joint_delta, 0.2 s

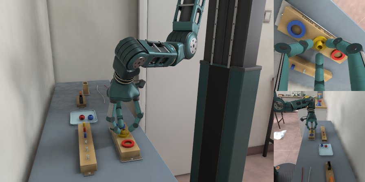R joints -23 12 84 -37 -113 -70, 413 75 53, 1 1 -100, 12 99 1, 30, tips 0 -23 152, 20 12 152, -20 12 153. Torso joints 833. Camera 669 640 347, -45 -85 -28, -88 47 1

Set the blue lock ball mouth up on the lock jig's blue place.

R527483568484493447501t500500500i500500500m500500500
